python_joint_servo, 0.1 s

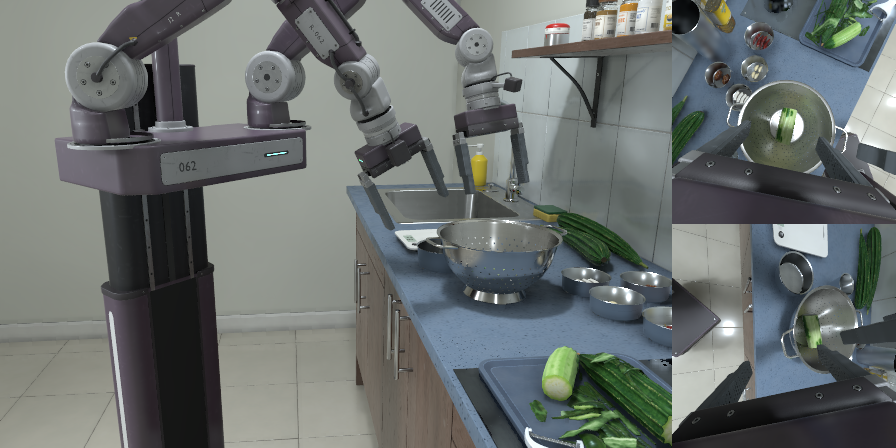R joints -45 45 97 31 14 47, 409 202 194, 22 39 -89, 46 76 45, 110. L joints 26 38 96 14 33 112, 495 359 225, 26 -3 -97, -51 -85 -11, 110. Torso joints 873. Camera 949 -659 423, -63 74 -25, 76 65 -1
right.servo_j([-0.778, 0.787, 1.694, 0.536, 0.244, 0.825])
right.gripper.move(0.110)
left.servo_j([0.449, 0.668, 1.684, 0.250, 0.576, 1.949])
left.gripper.move(0.110)
torso.move(0.873)

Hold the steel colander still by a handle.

finish()
